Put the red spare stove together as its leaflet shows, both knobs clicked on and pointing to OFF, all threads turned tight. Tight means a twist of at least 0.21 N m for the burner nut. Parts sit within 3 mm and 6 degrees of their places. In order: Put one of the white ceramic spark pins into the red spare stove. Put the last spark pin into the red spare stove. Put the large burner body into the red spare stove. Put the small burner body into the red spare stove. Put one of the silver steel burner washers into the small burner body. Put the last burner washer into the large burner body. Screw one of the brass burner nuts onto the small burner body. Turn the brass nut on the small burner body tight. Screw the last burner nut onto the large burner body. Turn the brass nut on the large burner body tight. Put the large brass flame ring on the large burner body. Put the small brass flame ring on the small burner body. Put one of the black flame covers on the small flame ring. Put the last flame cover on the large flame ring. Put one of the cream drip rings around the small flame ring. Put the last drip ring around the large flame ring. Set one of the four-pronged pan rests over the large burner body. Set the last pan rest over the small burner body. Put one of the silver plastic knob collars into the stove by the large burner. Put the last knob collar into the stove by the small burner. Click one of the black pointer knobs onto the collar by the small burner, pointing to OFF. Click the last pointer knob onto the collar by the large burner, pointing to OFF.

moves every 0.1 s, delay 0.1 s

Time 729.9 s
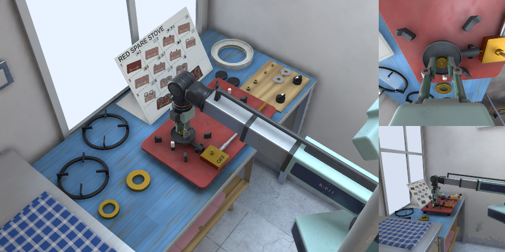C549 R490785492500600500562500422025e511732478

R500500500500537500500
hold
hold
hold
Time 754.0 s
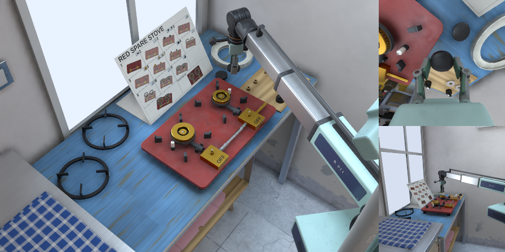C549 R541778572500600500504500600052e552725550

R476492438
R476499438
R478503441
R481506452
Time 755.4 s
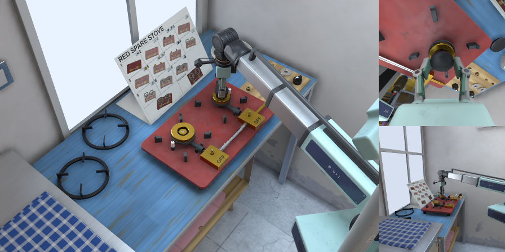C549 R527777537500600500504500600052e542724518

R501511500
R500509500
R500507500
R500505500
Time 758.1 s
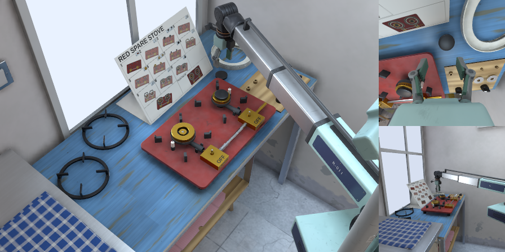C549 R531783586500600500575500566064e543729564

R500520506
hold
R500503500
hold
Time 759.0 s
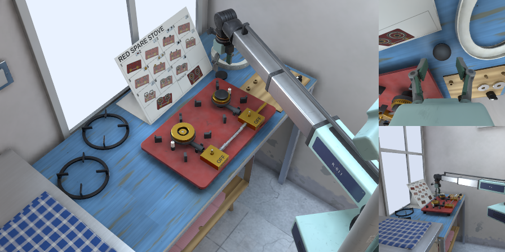C549 R531793590500600500579500561064e543737568

R500528500
R501526500
R501521500
R500513500
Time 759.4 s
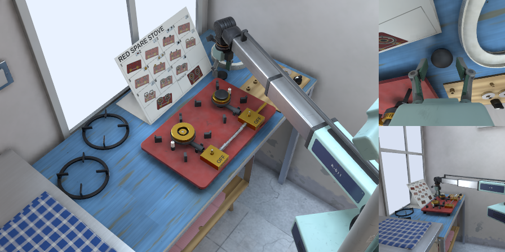C549 R532802590500600500579500561064e543745568

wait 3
R500500500500500500460
R500500500500500500460
R500500500500500500460
hold
hold
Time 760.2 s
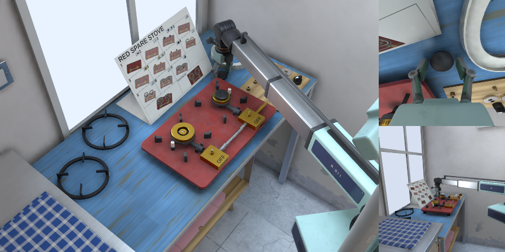C549 R532804590500600500579500561064e543748568

hold
hold
R500500500500500500460
R500500500500500500490
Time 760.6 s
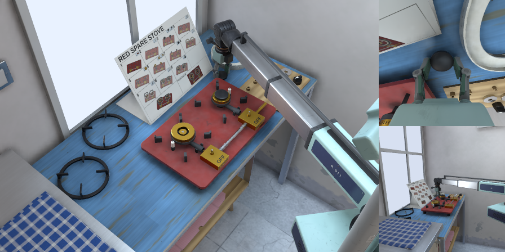C549 R532804590500600500579500561052e543748568

R500500500500500500490
R500500500500500500490
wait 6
R500490499
R500477498
R498460494
R495449489
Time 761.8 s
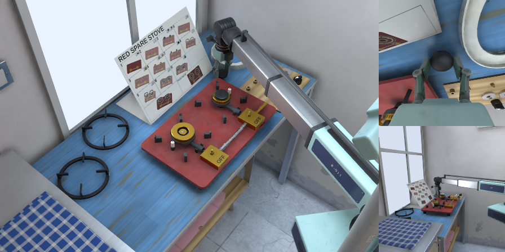C549 R532800589500600500579500561052e543745567

R491445478
R487448467
R482457456
R479467448
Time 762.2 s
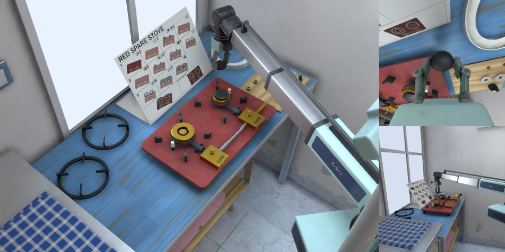C549 R529784583500600500579500561052e541730561

R476478443
R475486440
R475493438
R475497438
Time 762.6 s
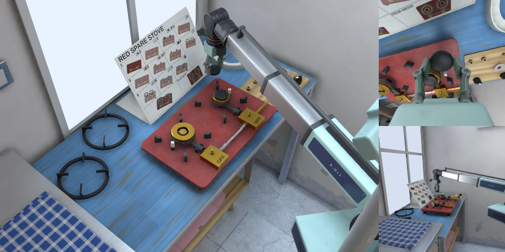C549 R520774562500600500579500561052e534722544

R475499437
R474500437
R474500437
R474500437
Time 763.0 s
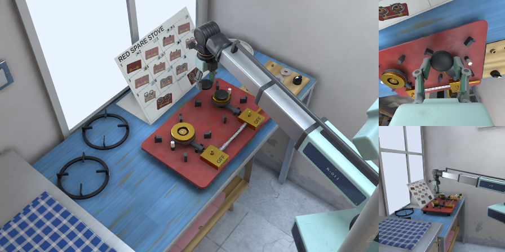C549 R511774540500600500579500561052e527721524

R475500438
R475500438
R475500439
R475501439
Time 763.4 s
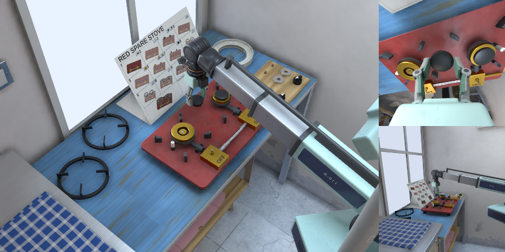C549 R502774519500600500579500561052e520722504

R476502441
R477503444
R481505454
R485507465
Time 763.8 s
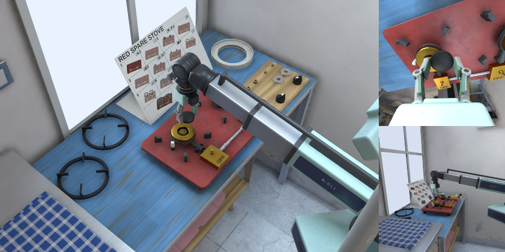C549 R493775499500600500579500561052e513722486

R492505480
R496503491
hold
hold
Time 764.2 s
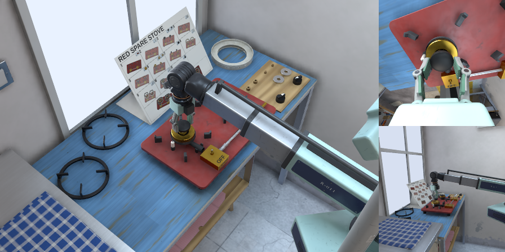C549 R490776492500600500579500561052e510724478

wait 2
R501506500
R501511500
R501513500
R500511500
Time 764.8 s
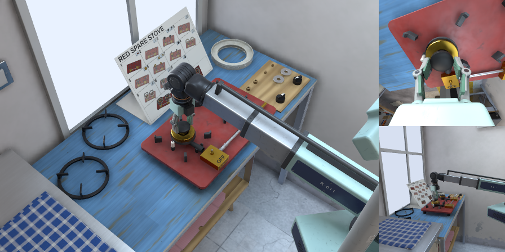C549 R490778492500600500579500561052e510726478

R500508500
R500507500
hold
hold
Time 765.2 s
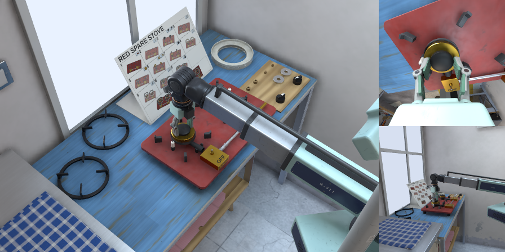C549 R491782492500600500579500561052e511729478

hold
hold
R500500500500500500512
hold
hold
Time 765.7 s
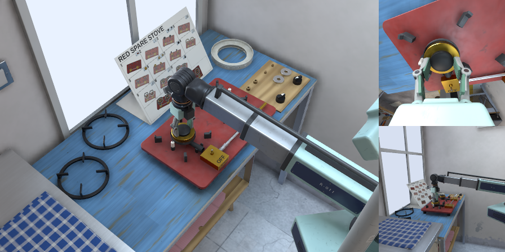C549 R491782492500600500579500561052e511729478

hold
hold
hold
R501490503
R503481509500499500495
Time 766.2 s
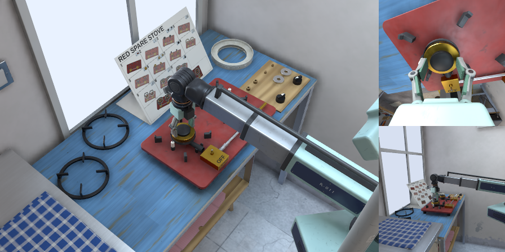C549 R491782492500600500579500561064e511729478

R509477524500498500500
R515481540500496500491
R520487553500496500500
R521492558500495500495
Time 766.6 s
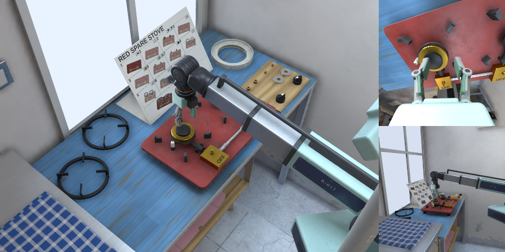C549 R494775501500600500577500563055e513723484

R522495560500495500500
R522497561500494500496
R523499561501495500500
R522500561501495500496
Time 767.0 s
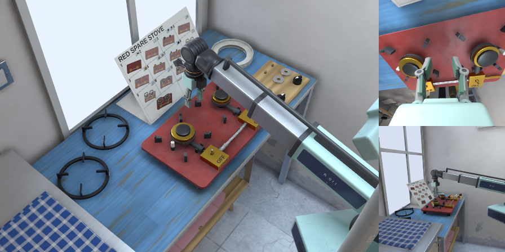C549 R502773522500600499573501568046e518721502

R522500561501495500500
R522500561500494500496
R522500561500494499500
R522500561500495499495
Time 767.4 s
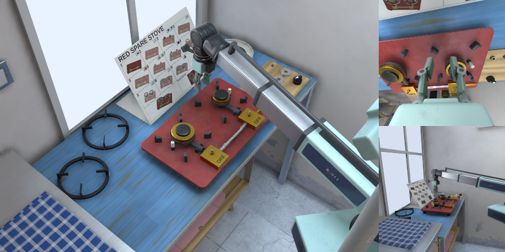C549 R509773543499600500569501573038e525721521

R522500561501495500500
R523500560501495500496
R523500560501495500500
R522500560500495500496
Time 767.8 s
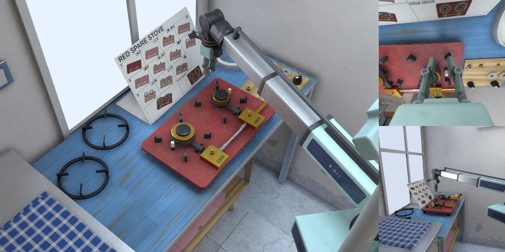C549 R517773563500600500564500577029e531721541

R522501560500495500500
R522503559500494500496
R521507558501494500500
R521511557501495500497
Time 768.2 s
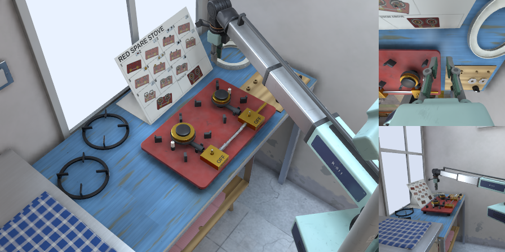C549 R525774584500600500559501581020e537721560

R519518552500496500500
R517524546500496500500
R512527532
R507526520
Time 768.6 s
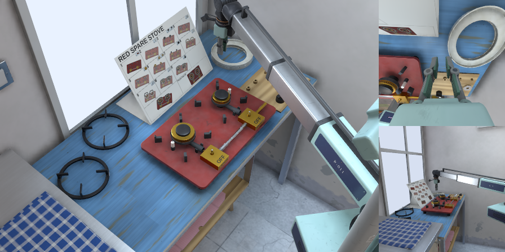C549 R532780601500600499555501584017e542725578

R503518508
R501509503
hold
hold
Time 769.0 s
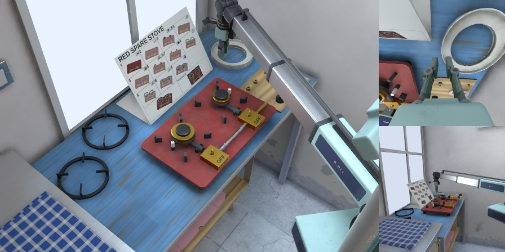C549 R533786605500600500554500584017e544732583

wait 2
R500510500
R500520500
R500530500
R500532500
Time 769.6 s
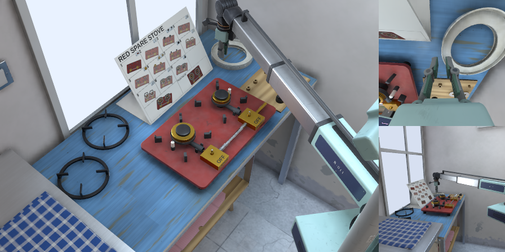C549 R533789605500600500554500584017e544734582

R500529500
R500525500
R500516500
hold
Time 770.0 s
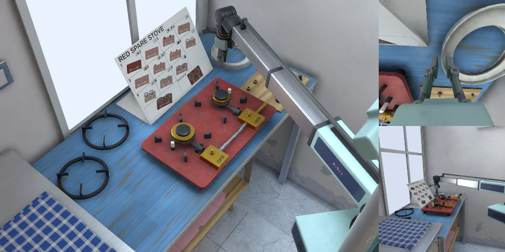C549 R533799605500600500554500584017e544743582

hold
R500500500500500500483
hold
hold
hold
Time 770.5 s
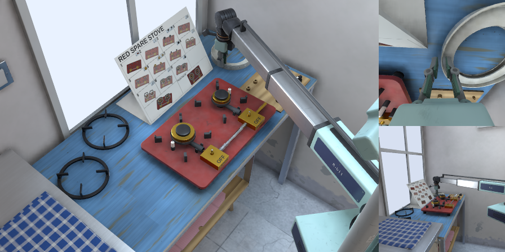C549 R533801605500600500554500584017e544745582

hold
hold
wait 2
R500490500
R499479498
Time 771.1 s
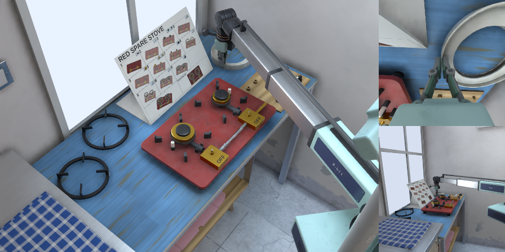C549 R533801605500600500554500584003e544745582

R499463494
R498453488
R496449477501500499500
R493451466
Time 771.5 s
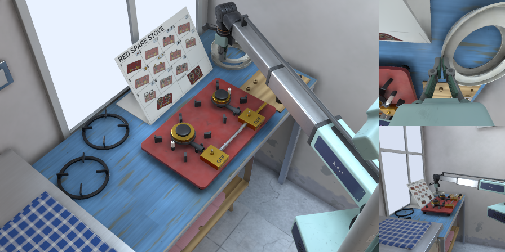C549 R533791603499600500554501584003e544736581

R491459454
R490468447501500499500
R489479442
R488486439
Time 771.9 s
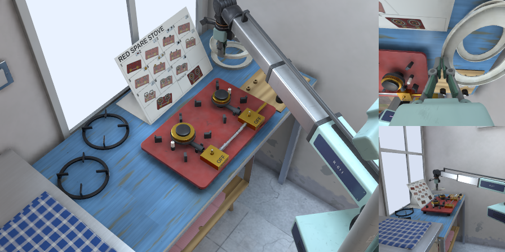C549 R530776589500600500554500584003e541723567

R488493438501499499500
R488497437
R488499437
R487499437501500500500
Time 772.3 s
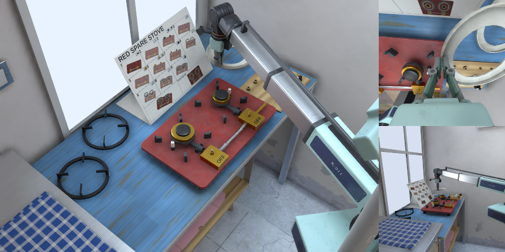C549 R525773568501600501554498584003e538720547

R488499438
R488500438
R488501438501500499500
R488501439
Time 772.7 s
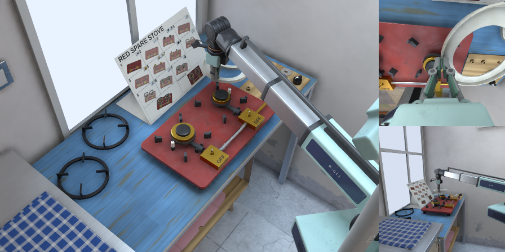C549 R521772549501600502554498584003e535720526

R488502441
R489503444
R492505454501500500500
R494506466
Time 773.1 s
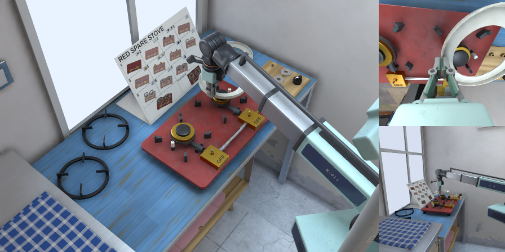C549 R517773526502600503554496584003e532722506

R496504481
R498502492
hold
R500500499
